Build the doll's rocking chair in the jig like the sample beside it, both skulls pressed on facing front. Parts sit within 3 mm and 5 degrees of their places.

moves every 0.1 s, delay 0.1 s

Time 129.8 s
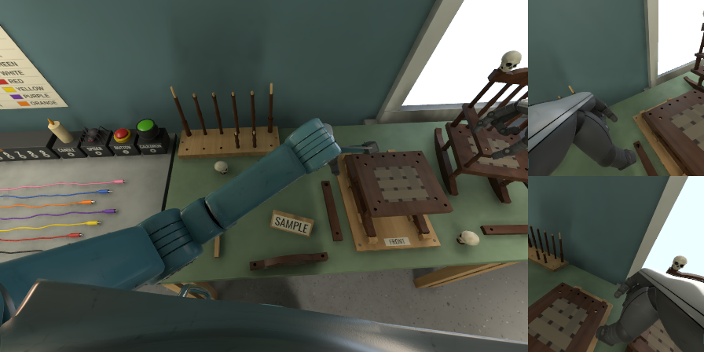C557 R622604341458590496493501600039t515509624i515584625m506544575e622568252 L539619340542591502508498400040t515491624i515416625m506457574e459598280

B513478488
B520467482
B524458477
B527452473
B529449472
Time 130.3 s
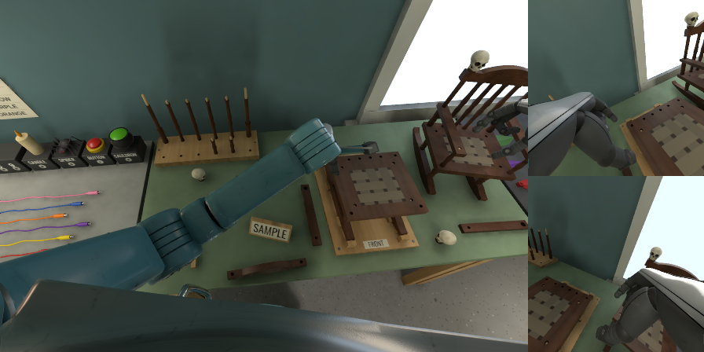C557 R622604341458591496493501600039t515509624i515584625m506544575e625568252 L539619340542591502508498400040t515491624i515416625m506457574e463598281

B529449473
B527453474
B523460477
B518469483
B511480489
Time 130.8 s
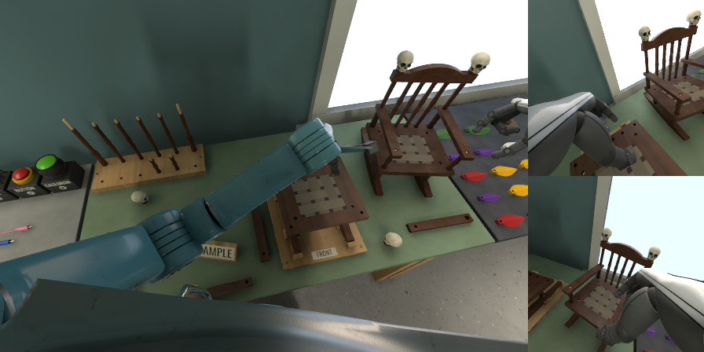C557 R621604341457590496493501600039t515509624i515584625m506544575e621568252 L538619340542591502508498400040t515491624i515416625m506457574e458597279

B504492495
hold
hold
hold
hold
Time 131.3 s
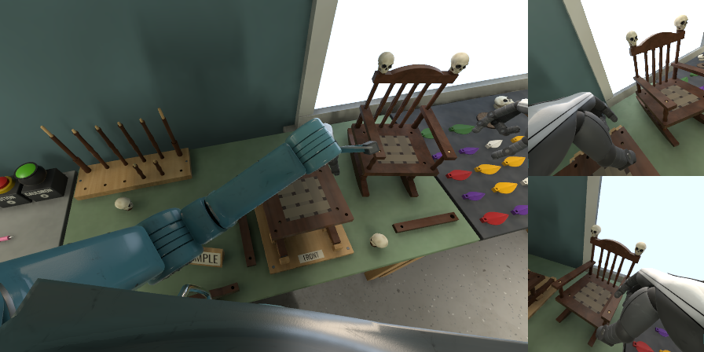C557 R622603341458591496493501600039t515509624i515584625m506544575e622568252 L539619340542591502508499400040t515491624i515416625m506457574e459598280

hold
hold
hold
hold
hold
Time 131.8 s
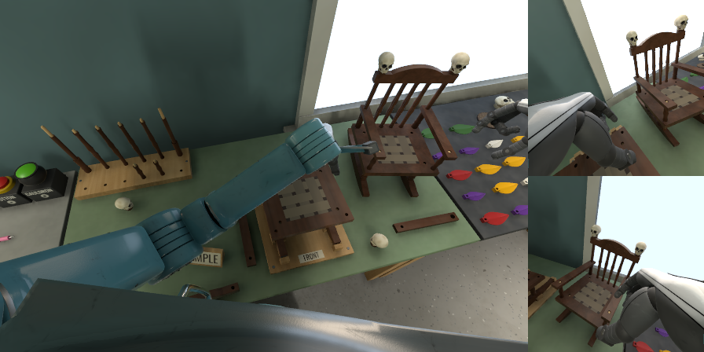C557 R622604341458590496493501600039t515509624i515584625m506544575e622568252 L539619340542591502508499400040t515491624i515416625m506457574e459598280

Lt500502500i501497500m500500503
Lt500508501i503490501m499497520
Lt500513501i505486501m499476542
Lt501514500i506482499m500453545
Lt500513498i506489498m501441530
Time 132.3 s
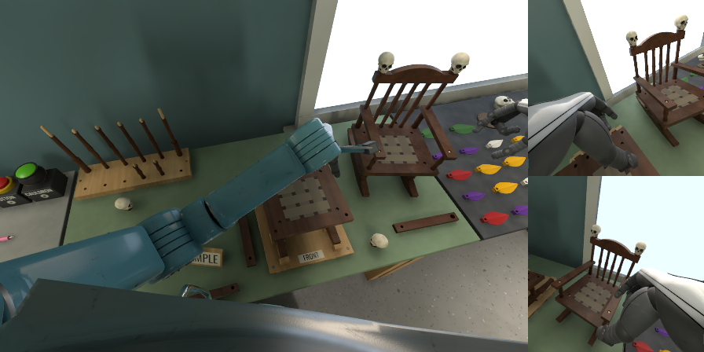C557 R622604341458590496493501600039t515509624i515584625m506544575e622568252 L539619340542591502508499400061t515501626i519403626m505447606e459598280

Lt500509498
Li502497499m501482502
Li501499500m501493499
hold
hold
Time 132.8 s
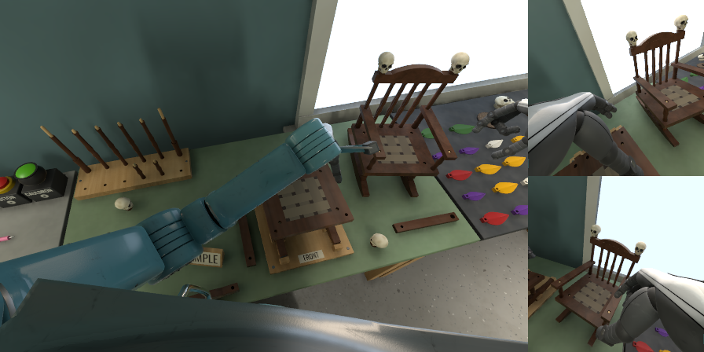C557 R622604341458590496493501600039t515509624i515584625m506544575e622568252 L539619340542591502508499400096t515512623i524394624m506396626e459598280

Lm500499500
L499500500t500494501i500501500m500502500
L491499503500501501500t500488501i500507501m500508500e490499506
L481498507500503502500t500484501i500512501m500513500e478497514
L470496512501504503500t500487500i500514500m500513500e470497515
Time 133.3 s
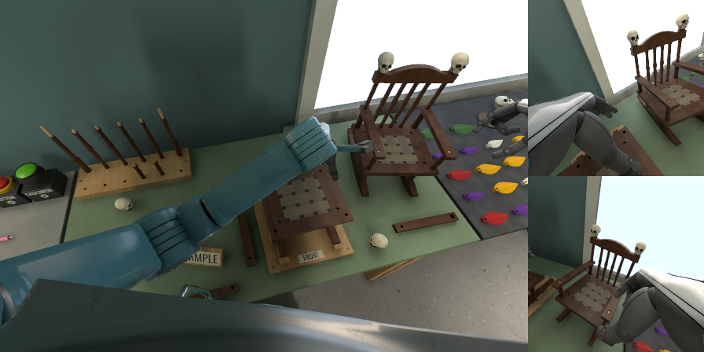C557 R622604341458590496493501600039t515509624i515584625m506544575e622568252 L536619341541591502507499400090t515504624i524399625m507399625e457597281

L461495516501505503500t500488500i500512500m500513500e466498512
L455495518501506504500t500486500i500511500m500512500e462497510
L451494519501507505500t500484500i500513500m500512500
L449494520501508505500t500487500i500512500m500512500
L449495519501508505500t500490500i500512500m500512500e464494504
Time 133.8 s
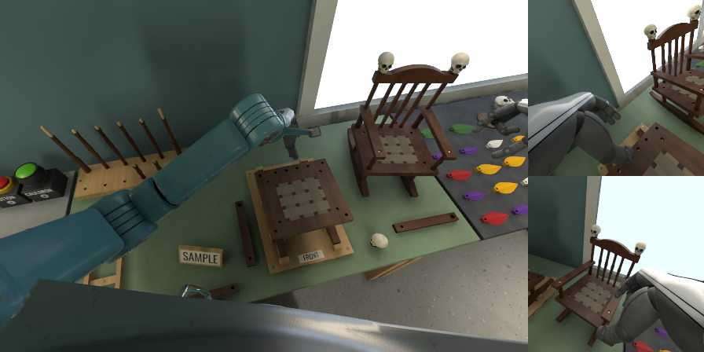C557 R622604341458590496493501600039t515509624i515584625m506544575e622568252 L513616349535594500496501400048t515482624i524420625m507419625e439596287

L450495519502508506500t500491500i500512500m500512500
L450494519502508506500t500493500i500511500m500511500
L449494520501508506500t500499500i500502500m500501500
L449494520501508505500i500501500m500501500
L449494520501508505500t500501500i500501500m500501500
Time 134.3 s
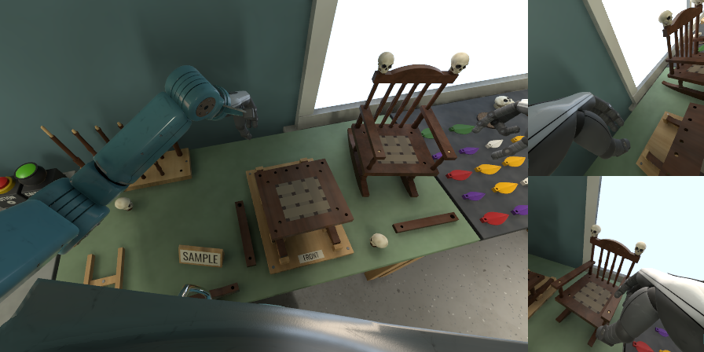C557 R622604341458590496493501600039t515509624i515584625m506544575e622568252 L483613360524597498480503402027t515473624i524432626m507431625e416589289

L450494519502508506500t500498500i500503500
L450495519502508506500t500497500m500503500
L449496519501508506500i500502500m500501500
L449495520501508506500i500501500m500501500
L450495520502508506500m500501500
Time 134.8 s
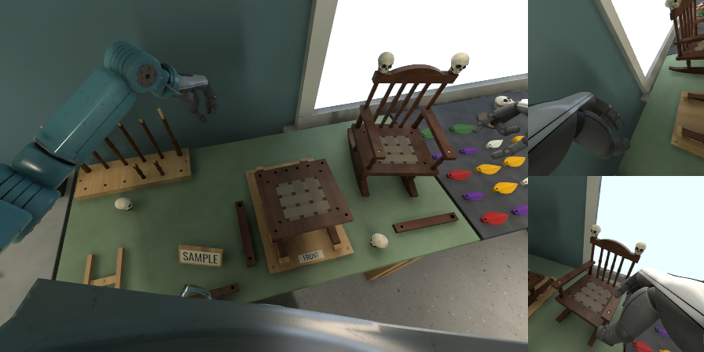C557 R622604341458590496493501600039t515509624i515584625m506544575e622568252 L455610371513599497465502406021t515471624i524436626m507434625e402580290

L450494519502508506500
L449494519502508506500m500501500
L452495518501508505500
L457499516501507505500
L469503511501505504500
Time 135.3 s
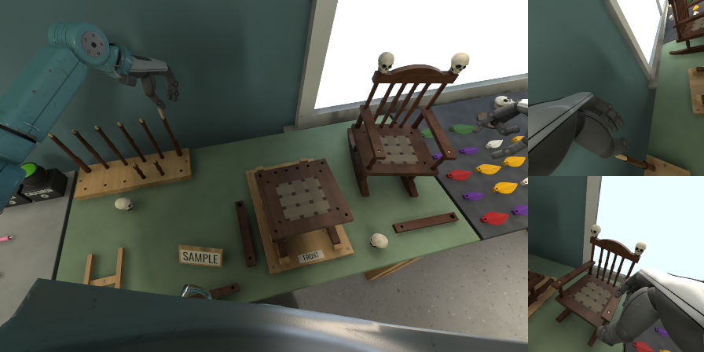C557 R622604341458590496493501600039t515509624i515584625m506544575e622568252 L429608380503600499452500413020t515471625i524436626m507435625e397572292

L482507506501503503500
L492508503501502502500
L498508502
L500505501500501501500
L500502500
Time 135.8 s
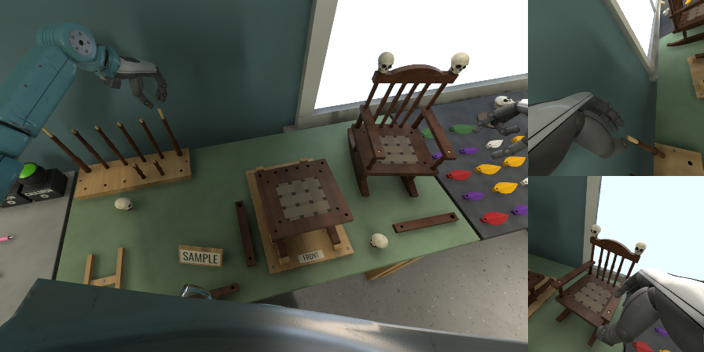C557 R622604341458590496493501600039t515509624i515584625m506544575e622568252 L424611382500600500448500415020t515471625i524436626m507435625e398571293

hold
hold
L500509499
L500519499
L500526499500500499500
L500528500
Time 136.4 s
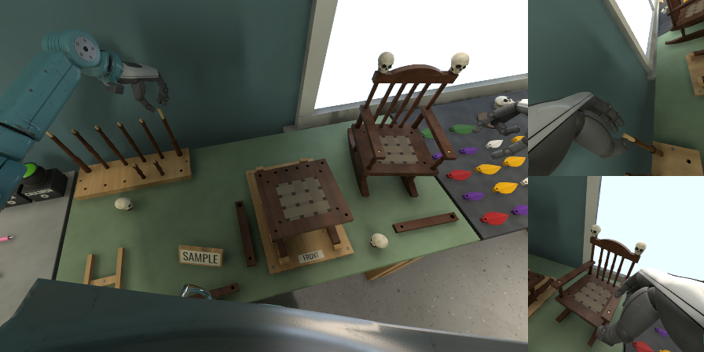C557 R622604341458590496493501600039t515509624i515584625m506544575e622568252 L424617382500600500448500415020t515471624i524436626m507435625e399573292

L500526500
L500521500
L500516500
L500511500
L500505500
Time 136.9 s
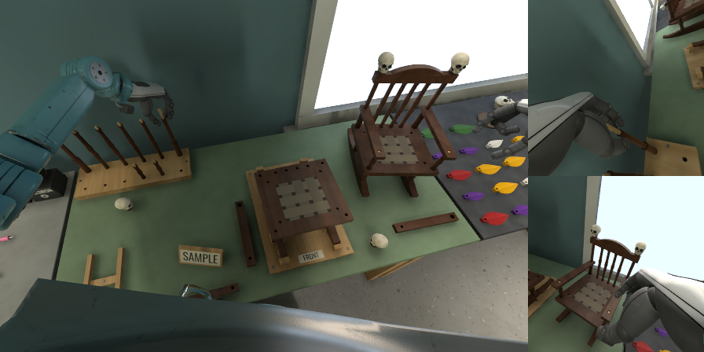C557 R622604341458590496493501600039t515509624i515584625m506544575e622568252 L424628382501600500448500415020t515471625i524436626m507435625e401577292

hold
hold
Lt500495500i500506500m500505500
hold
Lt500495500i500506500m500505500
Lt500495500i500506500m500505500
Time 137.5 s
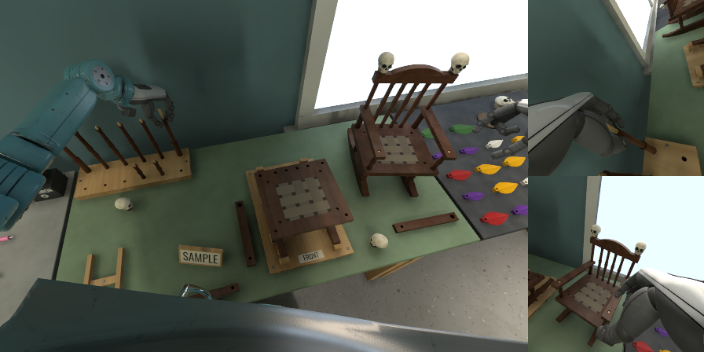C557 R622604341458590496493501600039t515509624i515584625m506544575e622568252 L424629382501600500448500415012t516467625i524441626m507440625e401577292

Lt500495500i500506500m500505500
Lt500495500i500506500m500505500
Lt500498499i499502499m500501499
Lt500497499
hold
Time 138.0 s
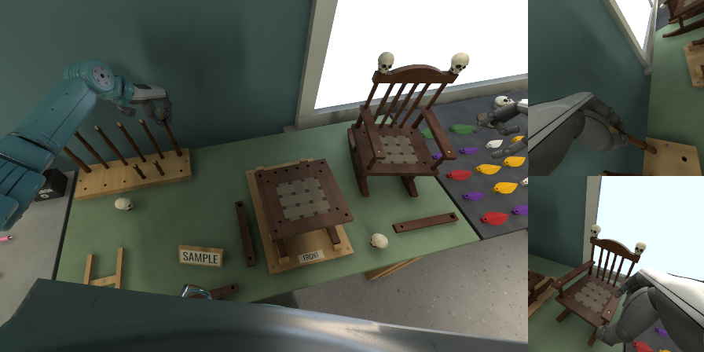C557 R622604341458590496493501600039t515509624i515584625m506544575e622568252 L424629382501600500448500415005t516465625i524446626m507443626e401577292

Lt500497499
hold
hold
L500493500
L500484500
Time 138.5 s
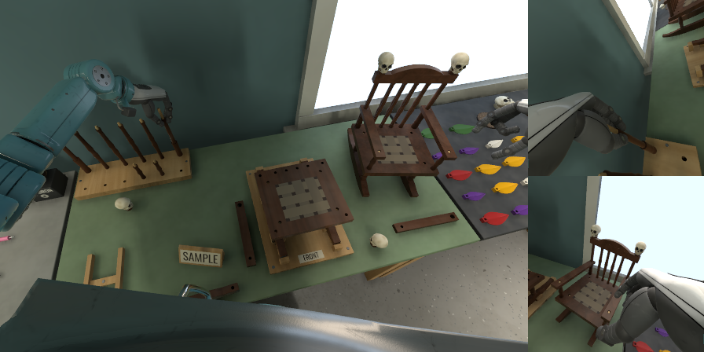C557 R622604341458590496493501600039t515509624i515584625m506544575e622568252 L424628382501600500448500415005t516464624i524445626m507442625e401577292

L501478500
L504477499
L510479498
L518482496
L532486492
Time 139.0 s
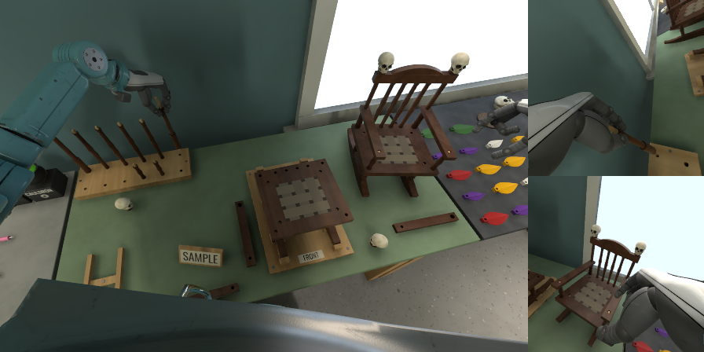C557 R622604341458590496493501600039t515509624i515584625m506544575e622568252 L428617381500600500448500415005t516464624i524445626m507442625e399574292

L544488489
L550490488e508504503
L550490488
L550489488
L550487488
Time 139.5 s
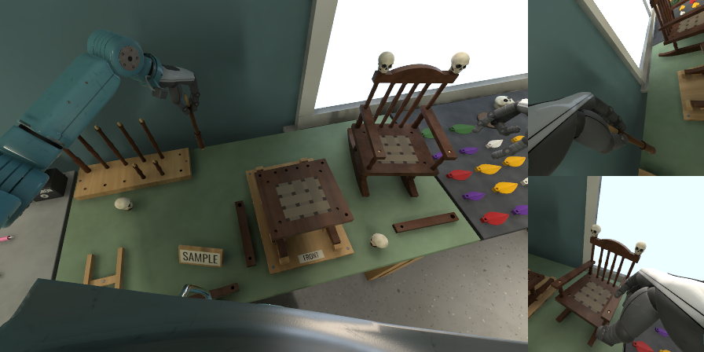C557 R622604341458590496493501600039t515509624i515584625m506544575e622568252 L450612376500600500448500415005t516464624i524445626m507442625e402576293

L551487488
L550487488
L550488488
L550488488
L550488488
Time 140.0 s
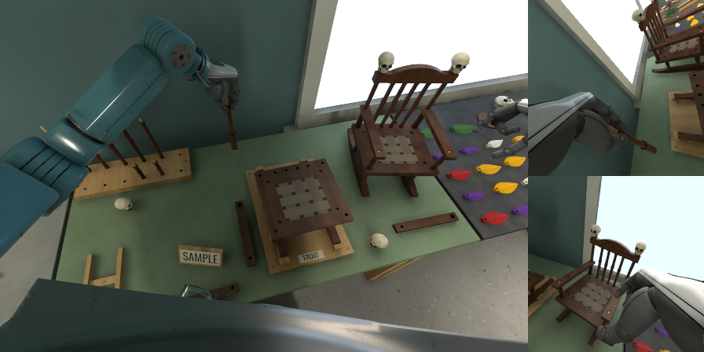C557 R622604341458591496493501600039t515509624i515584625m506544575e622568252 L480604369500600500448500414005t516464624i524445625m507442625e418578300

L550488488
L550490488
L551490488
L550490488
L550489488
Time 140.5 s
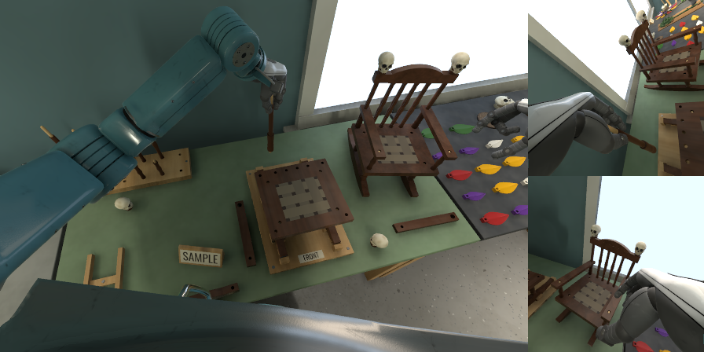C557 R622604341458591496493501600039t515509624i515584625m506544575e622568252 L507598362500600500448500415005t516464624i524445625m507442625e437575304

L550488487
L550487487
L549488487e535481503
L545491487e528474506
L533497491e518477505
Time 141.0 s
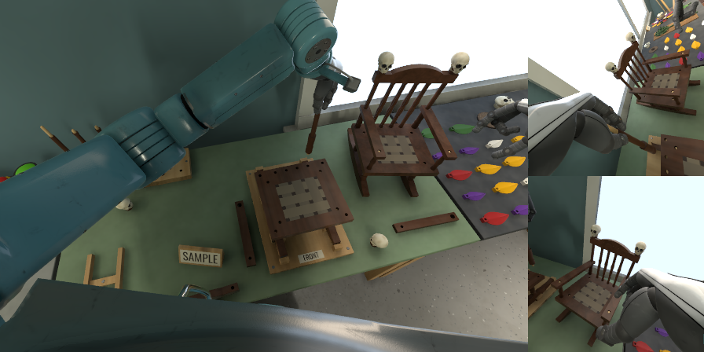C557 R622604341458591496493501600039t515509624i515584625m506544575e622568252 L533592356500600500448500415005t516464624i524445625m507442625e457566307

L521503495500500499500e510486503
L511507497e504493502
L505507499e500497501
L501505500e498497501
L500503500e497497502
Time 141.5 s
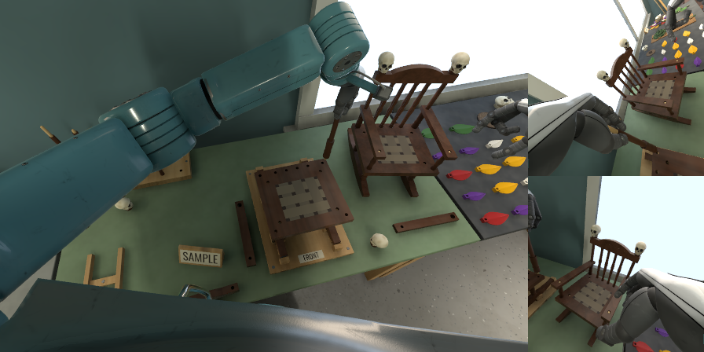C557 R622604341458590496493501600039t515509624i515584625m506544575e622568252 L539595354501600500448500414005t516464624i524445625m507442625e459562308

hold
hold
hold
L500502500
L500505500500500501500e500496501
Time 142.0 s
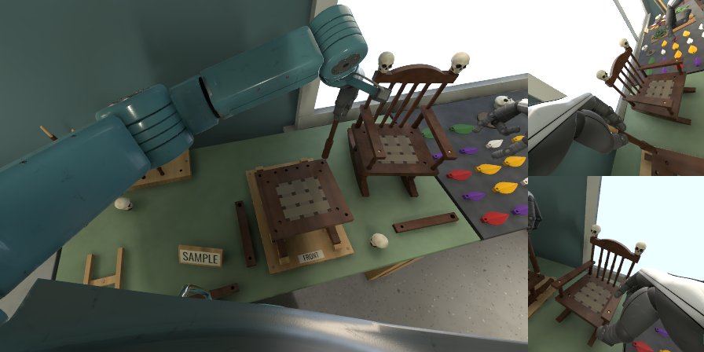C557 R622604341458590496493501600039t515509624i515584625m506544575e622568252 L539596354501600500448500415005t516464624i524445625m507442625e459561308

L500507500e499495502
L500506500499500501500e500495502
L500507500499500501500e500496502
L500505500e499496502
L500506500e498498501
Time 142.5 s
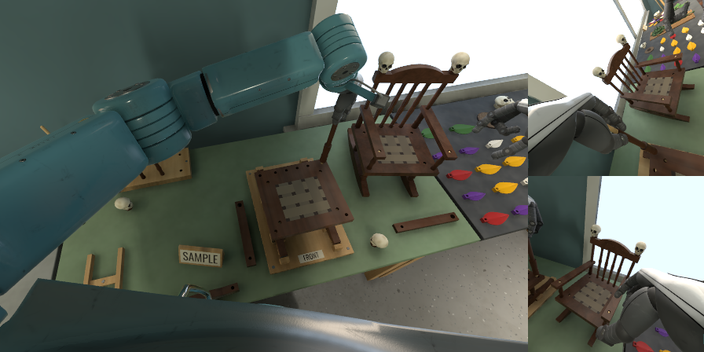C557 R622604341458590496493501600039t515509624i515584625m506544575e622568252 L539599354499600499448499415005t516464624i524445625m507442625e458559309

L500507500e498498501
L499508500e498498501
L500507500e499498501
L500504500
hold
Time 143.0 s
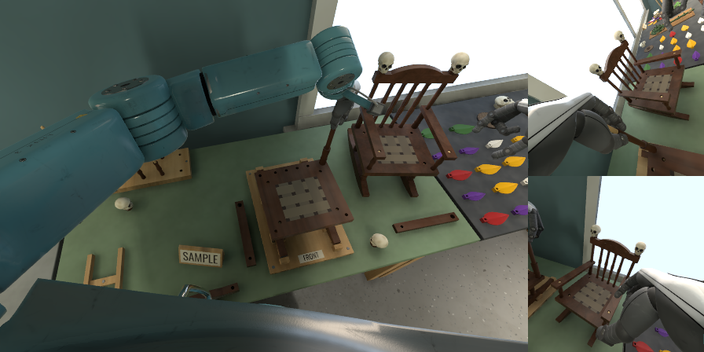C557 R622604341458590496493501600039t515509624i515584625m506544575e622568252 L539602354499600499448499415005t516464624i524445625m507442625e458558309

hold
Lt499499500i500501500
Lt500499500i500501500m500501500e500496501
Lt500501500i500499500m500499500
Lt500502500i500498500m500498500
Lt500503500i500497500m500497500
Lt500503500i500496500m500496500
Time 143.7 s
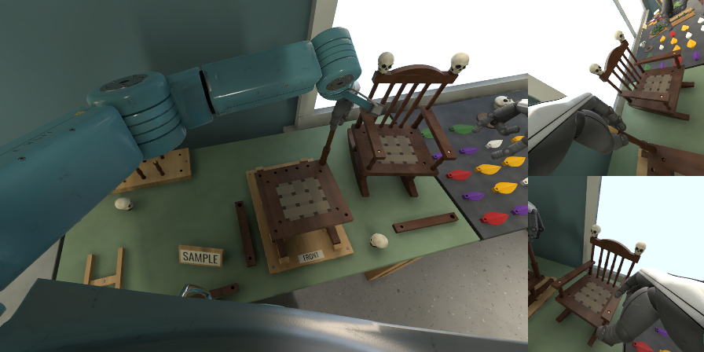C557 R622604341458590496493501600039t515509624i515584625m506544575e622568252 L539603354499600499448499415008t515466625i524444626m507441625e458557310

Lt500506500i500491500m500494500
hold
hold
hold
hold
hold
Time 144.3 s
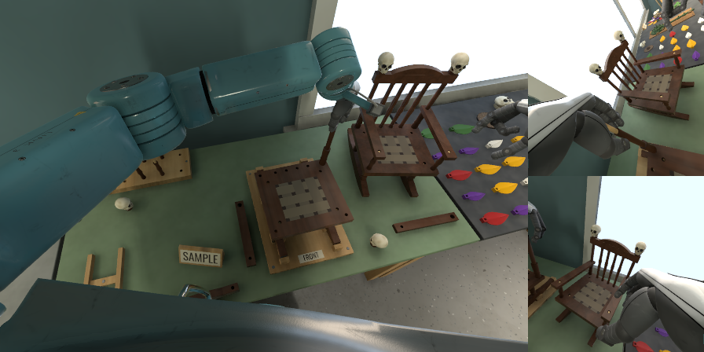C557 R622604341458590496493501600039t515509624i515584625m506544575e622568252 L539603354499600499448499415022t515472625i524435626m507435625e458557310

hold
Le499495502
L500499500
L500497501e499492503
L500493500e498489503
L500487500e498483504
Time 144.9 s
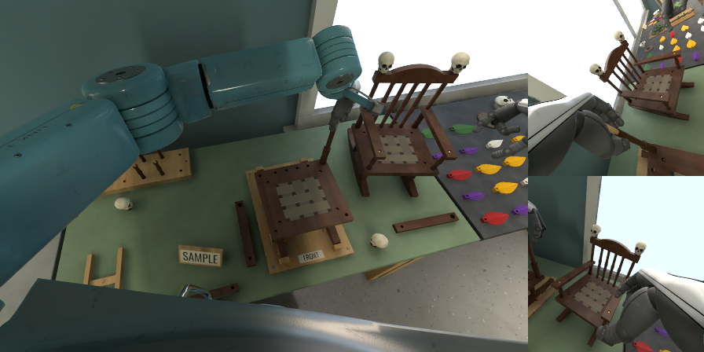C557 R622604341458590496493501600039t515509624i515584625m506544575e622568252 L539601354499600499448499415022t515472625i524435626m507435625e457554311

L500478500e498476505
L500470500
L498467500
L495472501500499500500
L487480503
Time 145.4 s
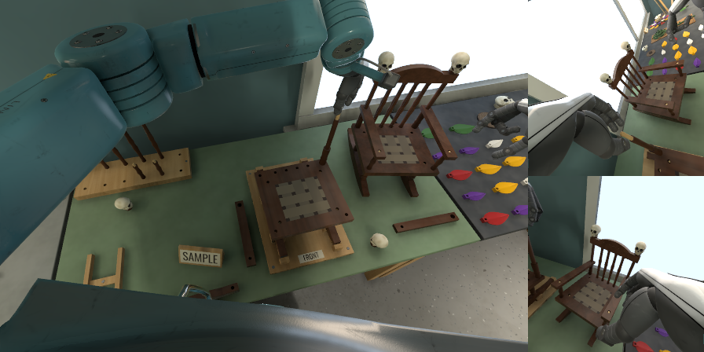C557 R622604341458590496493501600039t515509624i515584625m506544575e622568252 L538587354499600499449499414022t515472625i524435626m507435625e456543313

L477491504500499500500
L466500507500498500500
L456509509500497500500
L451513510500497500500
L449514509499497500500
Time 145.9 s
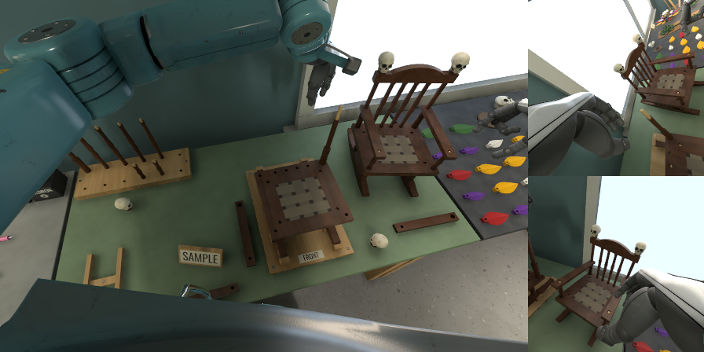C557 R622604341458590496493501600039t515509624i515584625m506544575e622568252 L522587357500600500452500413022t515472625i524435626m507435625e443544314

L449513509500497500500
L449512510500497500500e457505493
L449511510500497500500e459502491
L449511510
L449512509500497500500
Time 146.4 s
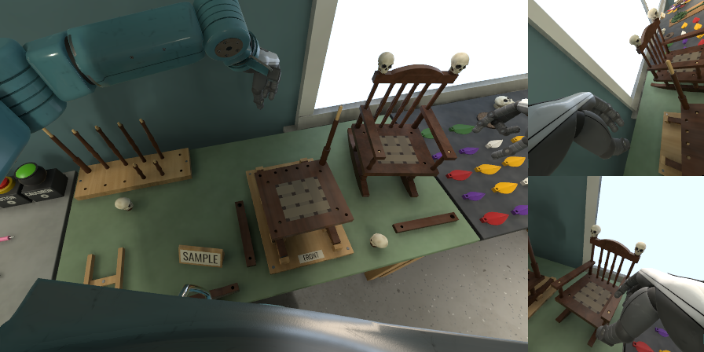C557 R622604341458590496493501600039t515509624i515584625m506544575e622568252 L492594363500600500456500410022t515472625i524435626m507435625e415549310

L449511510500497500500
L449511510499497500500
L450512510499497500500
L450513510500497501500e471499483
L449513510500497500500
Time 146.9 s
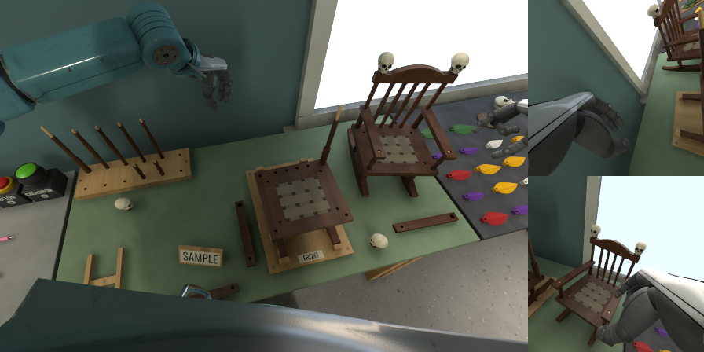C557 R622604341458590496493501600039t515509624i515584625m506544575e622568252 L465600368500600499461499408022t515472625i524435626m507435625e397551301

L449513510500497500500
L449513509500497500500
L450512509501497500500
L449512510500497500500
L449512510500497500500
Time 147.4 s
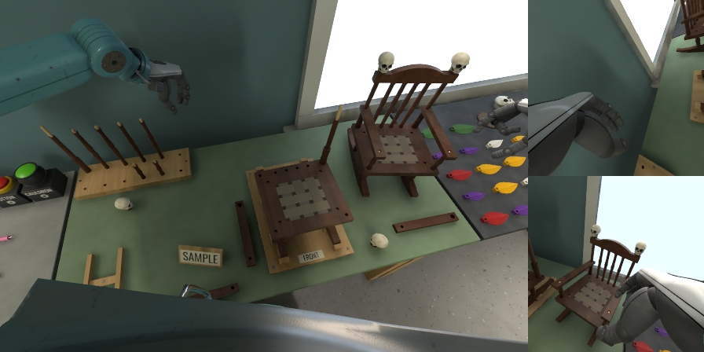C557 R622604341458590496493501600039t515509624i515584625m506544575e622568252 L438607373500600500466500406022t515472625i524435626m507435625e386552292

L449511510500497500500e489497489
L451511510500497500500
L453513509500497500500
L462516507
L475514505501498501500
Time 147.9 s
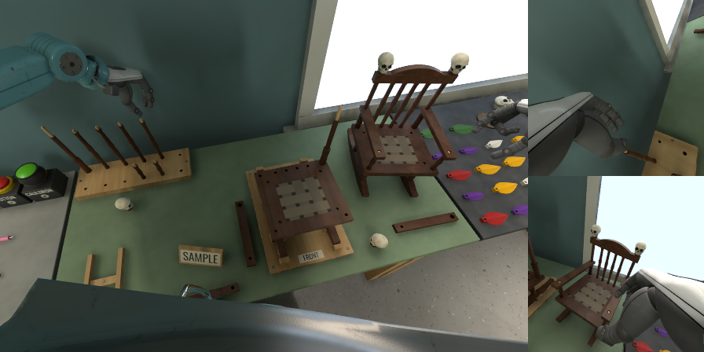C557 R622604341458590496493501600039t515509624i515584625m506544575e622568252 L413614378501600499471500404022t515472625i524435626m507435625e383553288

L488512502
L495510501
L499506501
hold
hold
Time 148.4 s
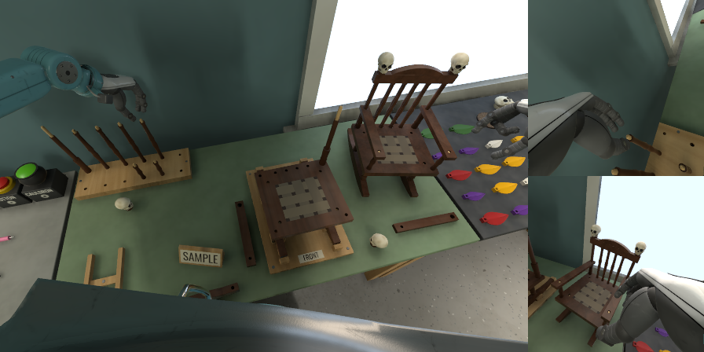C557 R622604341458590496493501600039t515509624i515584625m506544575e622568252 L409618379500600500472500404022t515472625i524435626m507435625e383554288

hold
L500509499
L500519499
L500523500
L500520500
L500515500
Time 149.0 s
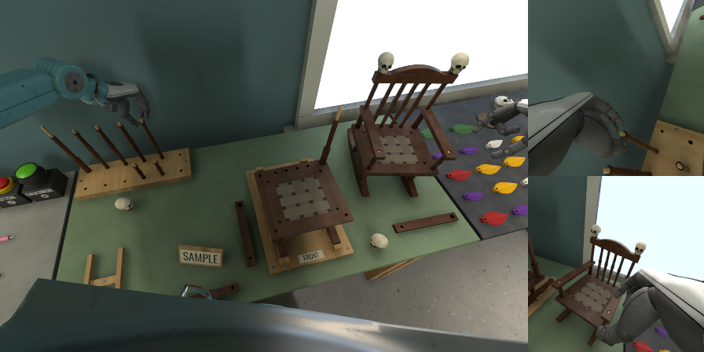C557 R622604341458590496493501600039t515509624i515584625m506544575e622568252 L409626378500600500472500404022t515472625i524435626m507435625e385558288

L500511500
L500506500
L500502500
hold
Lt500495500i500504500m500503500
Lt500493500i500506500m500505500
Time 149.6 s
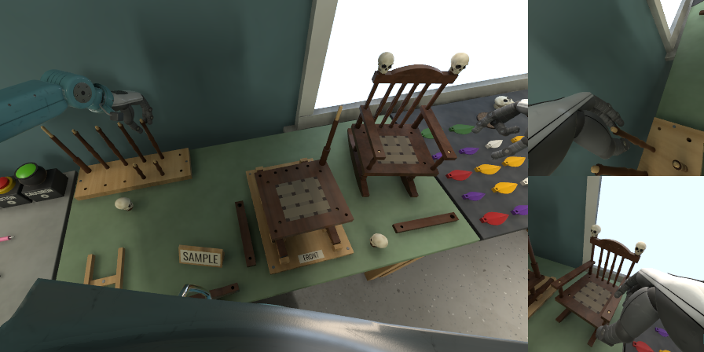C557 R622604341458590496493501600039t515509624i515584625m506544575e622568252 L409630378500600500472500404022t515472625i524435626m507435625e386559289

Lt500493500i500506500
Lt500494500i500506500m500505500
Lt500494500i500506500m500505500
Lt500495500i500506500m500505500
Lt500498500m500501500
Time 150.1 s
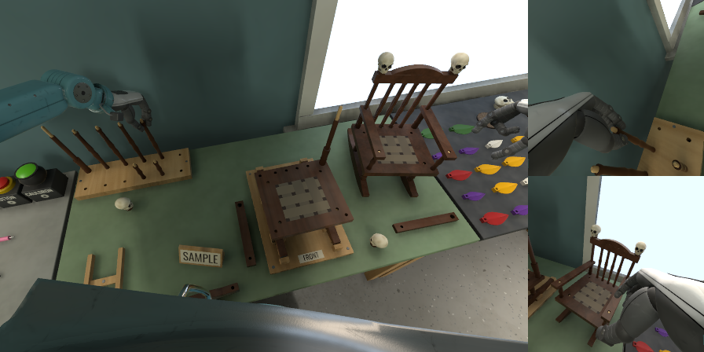C557 R622604341458590496493501600039t515509624i515584625m506544575e622568252 L409630378500600500472500404006t515464625i524443626m507442626e386559289

Lt500496498i499502499m499501499
hold
hold
hold
hold
